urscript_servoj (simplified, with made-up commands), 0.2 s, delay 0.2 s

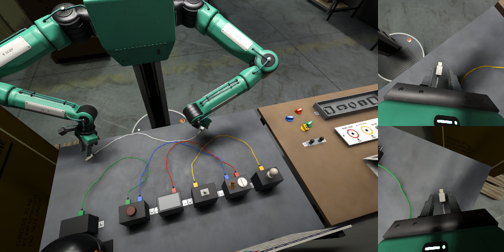R joints 71 63 -115 128 31 -85 -44, 417 -369 63, 30 -40 -87, -81 -59 -1, 34. L joints 66 41 -101 112 76 -100 28, 392 233 61, -32 37 -87, 75 67 1, 34. Torso joints 727. Base. Camera 921 24 831, -56 14 -82, 25 97 -1
right: servoj([1.2332, 1.1042, -2.0047, 2.2387, 0.5390, -1.4805, -0.7729])
right: rq_move(176)
left: servoj([1.1598, 0.7105, -1.7560, 1.9503, 1.3285, -1.7400, 0.4848])
left: rq_move(176)
set_torso([0.727])
set_base([0.000, 0.000, 0.0000])

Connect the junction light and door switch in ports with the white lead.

right: servoj([1.2256, 1.0763, -2.0368, 2.2040, 0.5243, -1.4579, -0.7388])
left: servoj([1.1383, 0.6968, -1.7665, 1.9219, 1.3076, -1.7232, 0.4829])
set_torso([0.726])
